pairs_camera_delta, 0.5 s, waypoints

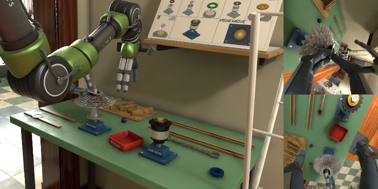R -42 -41 963, -5 96 28, -27 26 -93, 126, tips 0 -75 146, 12 74 147, -12 74 147. L -197 -25 1042, 81 58 4, 57 -78 -28, 0, tips 0 8 144, 12 -6 146, -12 -7 146. Base. Camera 435, 5 -96 -28

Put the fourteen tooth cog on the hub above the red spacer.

R: position x=+0 y=+0 z=+0 rotation rx=-0.1 ry=+0.0 rz=+0.0 index index_x=+0 index_y=+0 index_z=+0 middle middle_x=+0 middle_y=+0 middle_z=+0 | L: position x=-14 y=+5 z=+3 rotation rx=+4.4 ry=-6.1 rz=+20.8 grip=+6 thumb thumb_x=+0 thumb_y=+4 thumb_z=+0 index index_x=+0 index_y=-5 index_z=+0 middle middle_x=+0 middle_y=-5 middle_z=+0 | base forward=+0 left=+0 turn_left=+0.0
